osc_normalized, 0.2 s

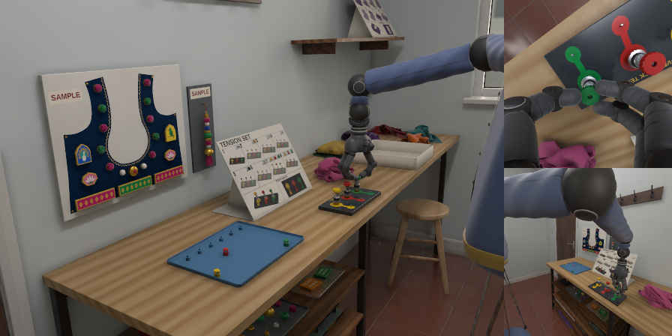R 730 -640 67, 0 0 -100, 53 85 0, 15, tips 0 -20 158, 15 18 160, -15 18 160. Camera 4 915 581, 61 -75 -26, -78 -62 -4

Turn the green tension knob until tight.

[-0.009, 0.000, 0.000, -0.002, 0.001, -0.579, 0.99, 0.000, 0.000, 0.000, 0.000, 0.000, 0.000, 0.000, 0.000, 0.000]
